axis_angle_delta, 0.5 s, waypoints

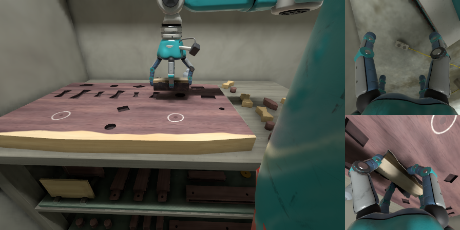R 413 -429 899, 1 -3 -100, 81 59 -1, 106, tips 0 -57 122, 22 0 122, 0 63 123, -23 0 123. L 45 375 378, 0 0 -100, 0 -100 0, 126, tips 0 73 123, 73 0 123, 0 -73 123, -73 0 123. Base. Head -52 30. Camera 132 -71 1039, 53 -68 -50, -79 -61 0

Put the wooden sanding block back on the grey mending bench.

right position: -10.0 -17.4 0.1; rotation: 0.19 0.98 -0.01 0.8; gripper: 9.1; thumb: 0.0 3.8 -0.6; index: -3.5 0.2 -2.5; middle: 0.0 -5.1 -0.6; ring: 3.7 0.2 -2.6
left position: 0.0 0.0 0.0
base: 0.0 0.0 0.0
